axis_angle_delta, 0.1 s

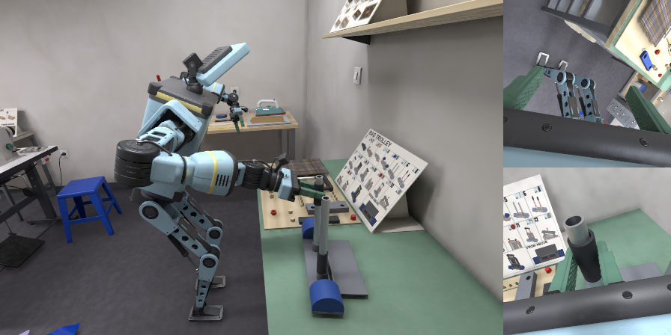R 526 -505 1014, 95 -12 -30, -12 -99 -1, 27. L 276 481 957, 20 -55 -81, 29 -76 58, 110. Base. Camera 333 -1171 1403, 0 91 -40, 100 -3 -7

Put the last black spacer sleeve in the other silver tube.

right position: -0.1 -0.1 -4.5; rotation: 0.43 0.36 -0.83 0.2; gripper: 0.0
left position: 0.0 0.0 0.0
base: 0.0 0.0 0.0
